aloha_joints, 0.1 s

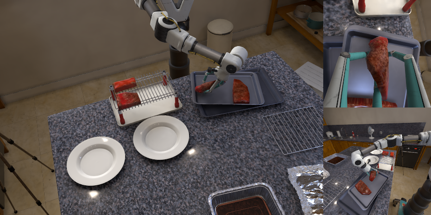R joints 86 -7 -105 48 -87 105 83, 507 48 47, -24 -43 -87, -88 48 0, 13, tips 0 -12 197, 10 16 199, 7 -4 191. Torso joints 455. Base. Camera 1710 -300 1258, -68 6 -73, 16 98 -7
[1.492, -0.117, -1.841, 0.832, -1.517, 1.831, 1.450, 0.07, 0.000, -0.012, 0.197, 0.010, 0.016, 0.199, 0.007, -0.004, 0.191, 0.455, 0.000, 0.000, 0.000]

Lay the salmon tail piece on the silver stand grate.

[1.468, -0.119, -1.818, 0.736, -1.479, 1.850, 1.342, 0.00, 0.000, 0.001, 0.193, -0.005, -0.003, 0.191, 0.009, -0.005, 0.191, 0.456, 0.000, 0.000, 0.000]
